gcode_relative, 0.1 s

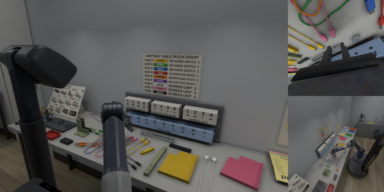R 623 310 72, 49 -21 -85, 41 91 1, 30. Base. Camera -268 -271 640, 85 45 -29, 46 -89 -1

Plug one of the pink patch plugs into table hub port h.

G91 G1 X-1.6 Y0.9 Z-11.7 A0.0 B0.0 C-0.2 S28.9
